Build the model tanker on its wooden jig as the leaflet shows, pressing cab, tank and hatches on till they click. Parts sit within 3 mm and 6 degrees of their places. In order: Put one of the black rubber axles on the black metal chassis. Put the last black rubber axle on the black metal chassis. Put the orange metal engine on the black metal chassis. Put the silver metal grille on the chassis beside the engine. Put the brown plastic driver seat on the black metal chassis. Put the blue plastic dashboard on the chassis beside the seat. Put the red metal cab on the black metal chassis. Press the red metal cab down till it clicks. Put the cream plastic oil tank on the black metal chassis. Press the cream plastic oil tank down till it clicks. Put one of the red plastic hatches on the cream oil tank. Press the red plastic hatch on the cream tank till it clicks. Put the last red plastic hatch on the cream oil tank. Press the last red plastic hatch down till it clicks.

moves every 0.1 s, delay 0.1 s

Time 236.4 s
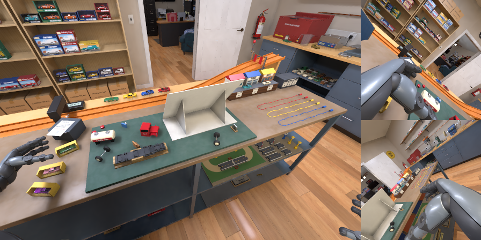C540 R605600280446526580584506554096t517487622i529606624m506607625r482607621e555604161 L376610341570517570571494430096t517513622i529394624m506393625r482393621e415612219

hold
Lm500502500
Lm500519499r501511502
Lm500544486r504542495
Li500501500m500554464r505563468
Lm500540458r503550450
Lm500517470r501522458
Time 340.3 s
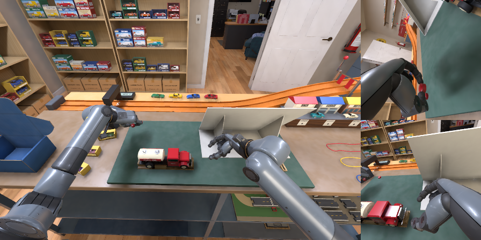C540 R535618344433574506522512597025t517518624i526575625m506544575r487540566e602608240 L442631395500585553404515476008t517472608i525439609m506456568r487458560e408607280

L526479449499509500500i500504498r500500499
L527481448499509500500m500500499
L528485447499509500500t501497498m500500498r500500498
L527490448499508500500
L525495452499508499500
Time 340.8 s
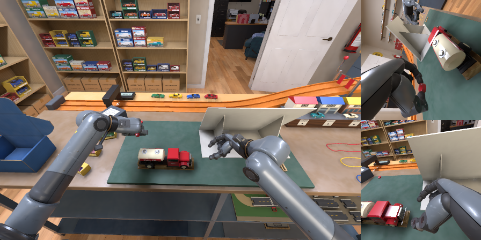C540 R535618344433574506522512597025t517518624i526575625m506544575r487540566e602608240 L457622367507585551401514491007t517472607i525439609m506456566r487458559e403610263

L521500460499507499500
L516504469499506500500
L511505481
L506504491499502500500t500500499i500503499
L502503497m500500501r500500501
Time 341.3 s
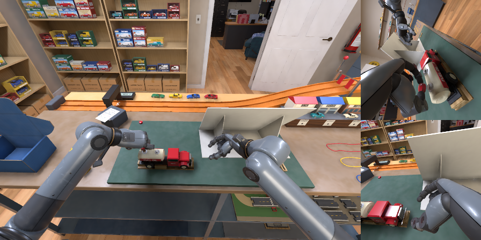C540 R535618344433574506522512597025t517518624i526575625m506544575r487540566e602608240 L464623352512586550401514499008t517472607i525439609m506456566r487458558e402611253

Lm500500502r500500502
hold
Lm500500502
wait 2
L501501500500500499500
L501503500
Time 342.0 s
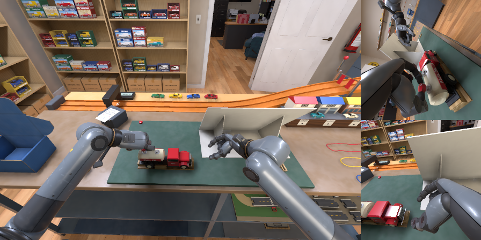C540 R535618344433574506523512597025t517518624i526575625m506544575r487540566e602608240 L464623352512586549401514500008t517472607i525439609m506456569r487458560e402611253

L501505500500500499500
L500505500
L500505500
L500505500
hold
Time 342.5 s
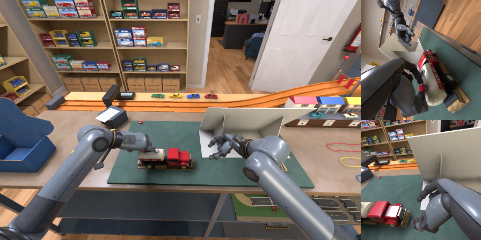C540 R535618344433574506523512597025t517518624i526575625m506544575r487540566e602608240 L465626352513586549401516500008t517472607i525439609m506456569r487458560e403611252

L500501500
hold
hold
Li500501499
Lt500500501i500501500
Lt500501500i500499500
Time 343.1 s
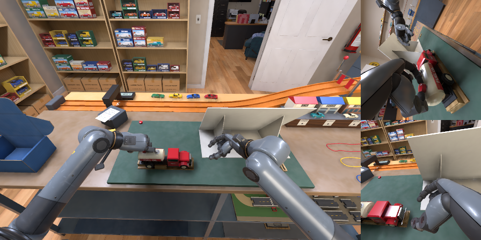C540 R535618344433574506523512597025t517518624i526575625m506544575r487540566e602608240 L465626352513586549401516500008t517472607i525439609m506456569r487458560e403611252

Lt500502500i500498500
Lt500503500i500497500
Lt500504500i500497500
Lt500504500i500494500m500500502r500501502
Lt500501500m500500504r500501504
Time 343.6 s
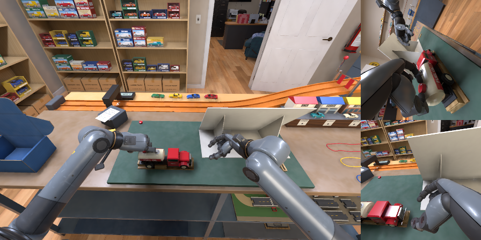C540 R535618344433574506523512597025t517518624i526575625m506544575r487540566e602608240 L465627352513586549401516500014t517476607i526435609m506456569r487458560e403611252

Lm500500505r500501505
hold
L499498500t501500500m500500502r500500502
L498494500499500500500m500500501r500500501
L494491501495500501500r500500501
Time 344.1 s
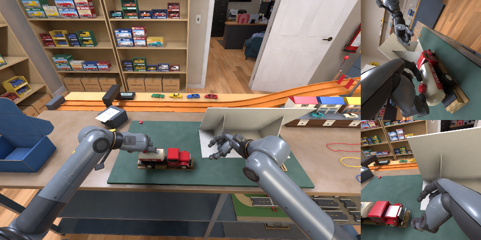C540 R535618344433574506523512597025t517518624i526575625m506544575r487540566e602608240 L464626352513586549401516499017t517477607i526431609m506456574r487460566e402611253

L487489503489500502500e495494521
L485492505488500503500
L489500504491500502500
L493505502495500502500
L497508500498500502500
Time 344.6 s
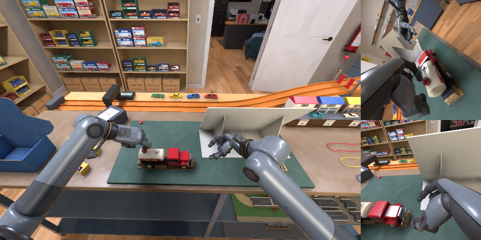C540 R535618344433574506523512597025t517518624i526575625m506544575r487540566e602608239 L459623353510593535401512497017t518477607i526431609m506456574r487460567e400608260

L500509500500500502500
L500512501501500502500
L500514501500500502500
L499514500500500502500i500498503
L498514501i500497504
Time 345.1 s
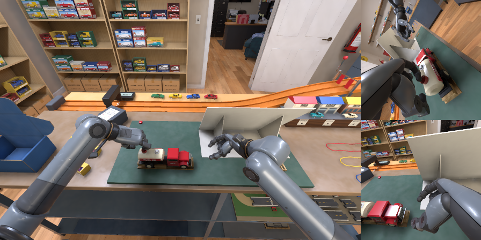C540 R535618344433574507523512597025t517518624i526575625m506544575r487540566e601608240 L459625354508593535401510497016t518477607i526433605m506456574r487460567e400608262

Li500496505
Li500495506
Li501495507
Li501494507
Li501494507
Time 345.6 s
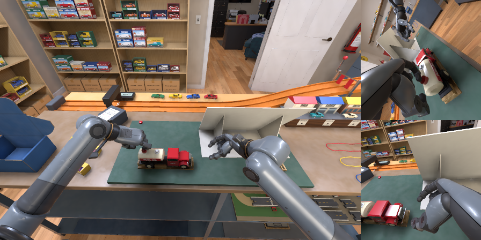C540 R535618344433574507523512597025t517518624i526575625m506544575r487540566e602608240 L459625355509593536401510497016t518477607i526432606m506456574r487460567e400608262

L498510500i501493508
L498505501
L498499503i501492508
L497494510501499502500t500503500i501488506
L496488520502497501500i501489503
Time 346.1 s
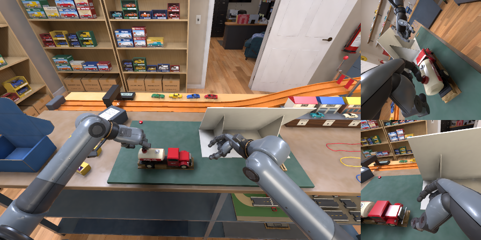C540 R535618344433574507523512597025t517518624i526575625m506544575r487540566e602608240 L458623355508593535400509497018t518477607i526428612m506456574r487460567e400607263

L494487532503495500500i501495499
L490491543504494499500i500504496
L488499550504493499500i500506496
L487506554505492499500i500505497
L486511556505491499500
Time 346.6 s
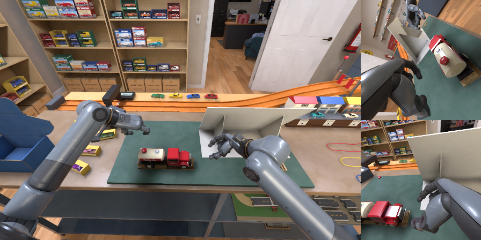C540 R535618344433574507523512597025t517518624i526575625m506544575r487540566e602608240 L453620376504591540401510487023t517480607i526425610m506456574r487460567e403605278

L487515556505491499500
L488518555505492499500
L488521554506492500500
L488524551506492500500
L489526547505493500500
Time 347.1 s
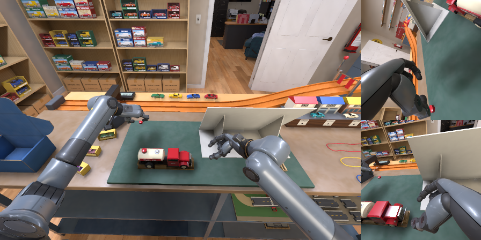C540 R535618344433574507523512597025t517518624i526575625m506544575r487540566e602608240 L446629406499588548405514473022t517480607i526427609m506456575r487460567e413602294

L491526540504494500500
L494523530503495500500
L497518519503497500500
L498511510
L499506504501499500500
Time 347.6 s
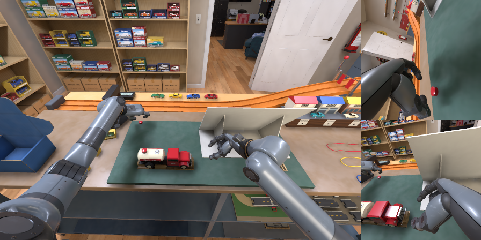C540 R535618344433574506523512597025t517518624i526575625m506544575r487540566e602608239 L442640423496585552407516466022t517480607i526427609m506456575r487460567e422598304

hold
hold
hold
L500503500
L500507500i500503500
L500511500i500502499
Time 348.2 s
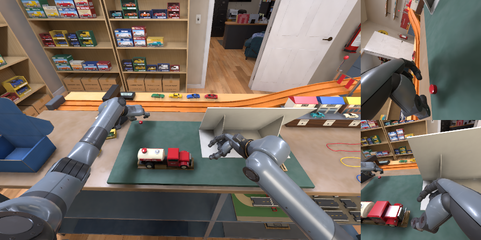C540 R535618344433574506523512597025t517518624i526575625m506544575r487540566e602608240 L442642424495585553408516466022t517480607i526427609m506456575r487460567e423598305

L500513500t500498500i500504499m500500498r500500498
L500513500t500499500i500501500m500500501r500500501
L500511500t500498500i500502500m500500499r500500499
L500507499i500500501m500500501r500500501
L500504499i500502500
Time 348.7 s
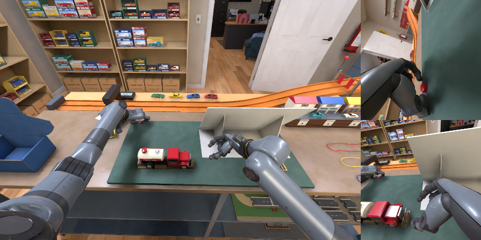C540 R535618344433574506523512597025t517518624i526575625m506544575r487540566e602608240 L442648424495585553408516465018t517478607i526430609m506456574r487460566e425599305

Li500499500
Li500499500
Lt501498501i500503500
Lt501496501i500505500
Lt501496501i500505500
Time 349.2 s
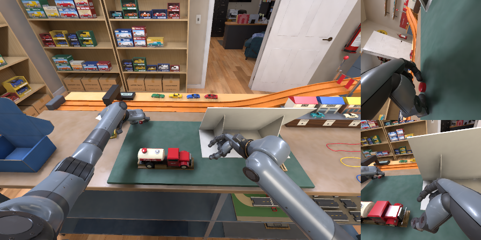C540 R535618344433574507523512597025t517518624i526575625m506544575r487540566e602608240 L441648424495585553408516465015t516477607i526433609m506456575r487460567e425599305

L501503501t501496500i500505500
L501503501500500500500i500505500
Lt501497500i500505500
Lt501496500i500505500
Lt501499500i500501499
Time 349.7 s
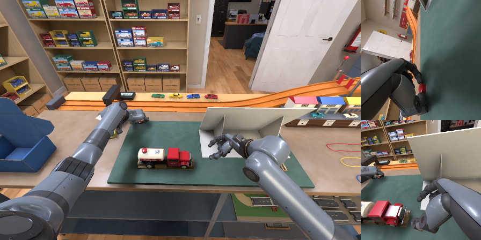C540 R535618344433574507523512597025t517518624i526575625m506544575r487540566e602608240 L442648424495585553408516465009t516474608i525440609m506456575r487460567e425599305

Lt501497499i500502498m500500498r500500498
Lm500500497r500500497
Lt501496499i499504499m500500497r500500497
Lm500500497r500500497
Lm500500497r500500497
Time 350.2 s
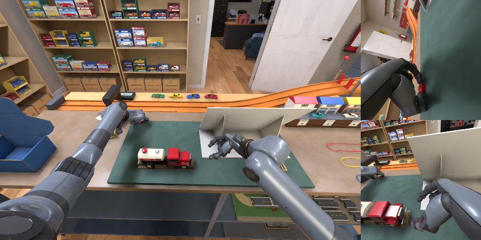C540 R535618344433574507523512597025t517518624i526575625m506544575r487540566e602608240 L442648424495585553408516465007t516472607i525439609m506456571r487460563e425599305

Lm500500497r500500497
hold
L501502500m500500497r500499498
L501500500
L501496499
L503486495500499500500m500499498r500499498
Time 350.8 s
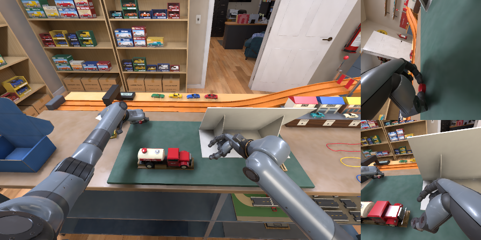C540 R535618344433574506523512597025t517518624i526575625m506544575r487540566e602608240 L442648423495585553408516465007t516472608i525439609m506456566r487459559e425599305

L506476489500498500500t501499499i500503498m500499500r500499499
L510467478500497500500t501500499m500500501r500500501
L515462469500496500500m500501502e484518469
L519462461500494500500m500501502r500501502
L522465456500493500500i500503499
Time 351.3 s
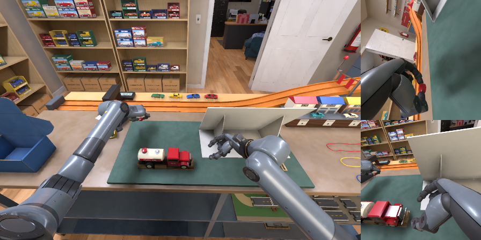C540 R535618344433574506522512597025t517518624i526575625m506544575r487540566e602608240 L448631410491585552410516459008t517472607i525439609m506456567r487459560e417607291

L524470452500494500500t501498499
L525474450500493500500i500504499
L526479448499493500500m500499499r500499499e504517468
L527484447499493500500i500505498
L528489446500493500500t500498499m500499498r500499498
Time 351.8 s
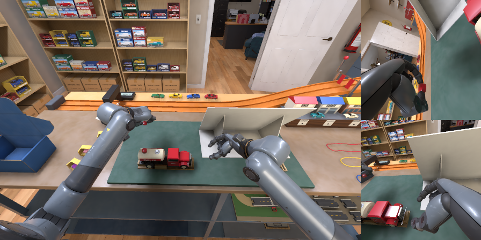C540 R535618344433574506522512597025t517518624i526575625m506544575r487540566e602608240 L462618383485585551416516448008t517472607i525439609m506456567r487458560e416616273

L528495445500492500500
L526502448499492501500
L524509452499493501500
L520514462499495500500
L514515473499497500500
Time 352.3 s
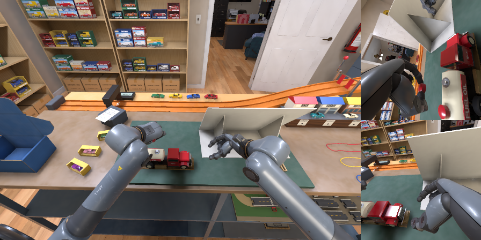C540 R535618344433574506522512597025t517518624i526575625m506544575r487540566e602608240 L474619356478585548423516438008t516472607i525439609m506455566r487458558e421622255

L508512484
L504508492500499500500t501499499i500504498
L502505498
L500502500t501500499i500503498m500501501r500501501
L500500500m500501502r500501502
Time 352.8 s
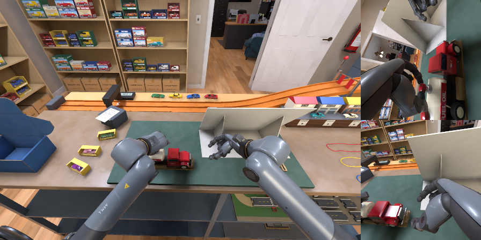C540 R535618344433574506523512597025t517518624i526575625m506544575r487540566e602608240 L477623352477585548425516436008t517472607i525439609m506455566r487458559e422623249

hold
Lt500499500i500503499m500500502
L500501500499500499500
L500501500498500499500
L500502500498500499500
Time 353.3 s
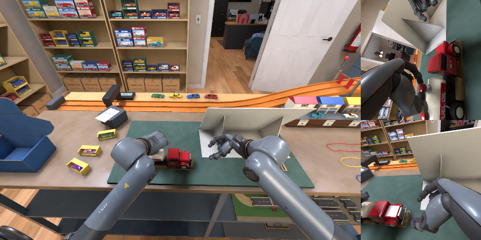C540 R535619344433574506523512597025t517518624i526575625m506544575r487540566e602608240 L477624352478585547425516436008t517472608i525439609m506456569r487459560e422623249

L500504500
L500506500
L500506500
L500504500
L500503500
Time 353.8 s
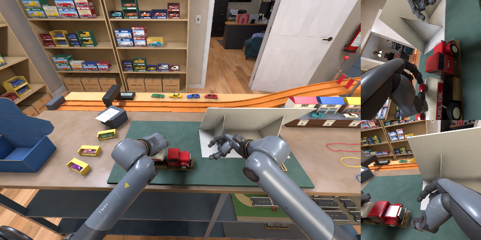C540 R535619344433574506523512597025t517518624i526575625m506544575r487540566e602608240 L477626352478586546425515436008t517472608i525439609m506456569r487459560e422623249

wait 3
Li500502499
Lt500501500i500501500
Li500499500
Lt500502500i500498500
Lt500502500i500497500
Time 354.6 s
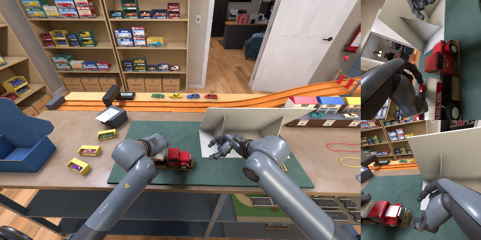C540 R535619344433574506523512597025t517518624i526575625m506544575r487540566e602608240 L477626352478586546425515436010t516473608i525438609m506456569r487459560e422623249

Lt500503500i500497500
Lt501504500i501493500m500500502r500501502
Lt501502500m500500504r500501504
Lm500500505r500501505
hold
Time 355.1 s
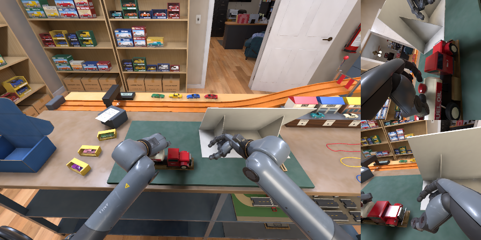C540 R535619344433574506523512597025t517518624i526575625m506544575r487540566e602608240 L477626352478586546425515436017t517478608i526431609m506456572r487460563e422623249

L500498500m500500502r500500502
L499495499499498499500r500500501
L498492497498493498500m500500501r500500501
L496490494496486496500
L494491492494479495500
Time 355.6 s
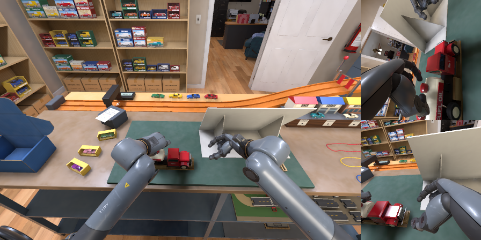C540 R535619344433574506523512597025t517518624i526575625m506544575r487540566e602608240 L476624351477588542430515430018t517477608i526430609m506456575r487460566e426624249

L493493491492475494500
L493498492493478495500
L495503495495486497500e510503501
L497507497497493499500e500501501
L498509499e497500499
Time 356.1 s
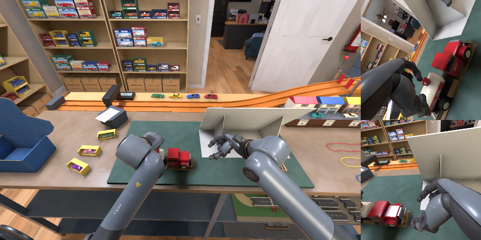C540 R535619344433574506523512597025t517518624i526575625m506544575r487540566e602608240 L473623346474593524458512410018t517477608i526430609m506456575r487460567e434627250

L499510501499499501500
L499512501498500502500
L499513501498500502500
L499514501497500502500
Li500499504
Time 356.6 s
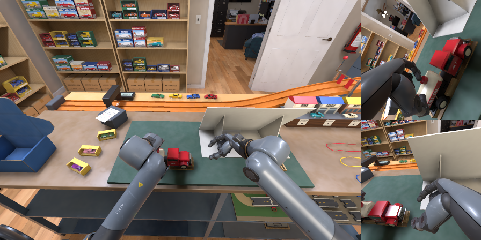C540 R535618344433574507523512597025t517518624i526575625m506544575r487540566e602608240 L472625347473594523461511409017t517477608i526431606m506456575r487460567e434627250

L498513499
Li500498506
hold
Li500498507
Rt500495500i500505500 L498512499497501503500i500497507
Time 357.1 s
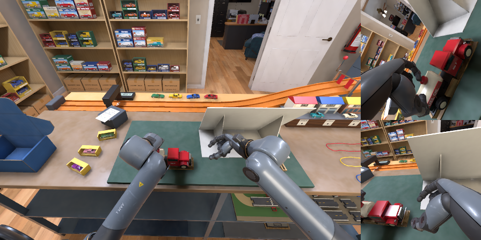C540 R535618344433574507523512597025t517518624i526575625m506544575r487540566e602608240 L472625347473594523461511408017t517477608i526431606m506456575r487460567e434627251

Rt500489500i501510500 L498510499
Rt500485500i501515500 L498505502i500496507
Rt500488500 L497498506
L493489514t500505500i501489505
L488479524t500511503i502481505
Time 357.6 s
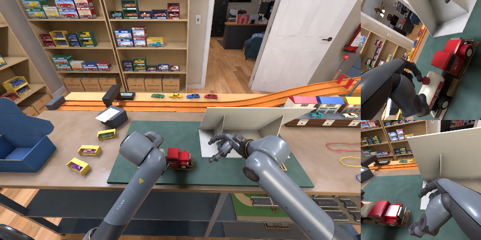C540 R535618344433574507523512597048t517502624i528590625m506544575r487540566e602608240 L471622349471594521461508408020t517478608i526427614m506456575r487460567e435627255

Ri500501500 L481472531t500515510i502483507
L473469534t500515514i501490510
L464469533t500511511i500496507
L456471529i500499503
L449475522i500499501
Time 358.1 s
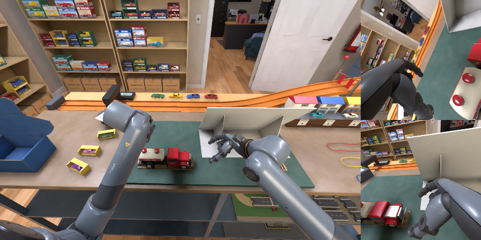C540 R535618344433574507523512597050t517501624i528591625m506544575r487540566e602608240 L455606366471594520460507409049t517498623i528409624m506456575r487460567e434622275

L445478514
L444483503t500501500
L446488494
L453494488
L464499485
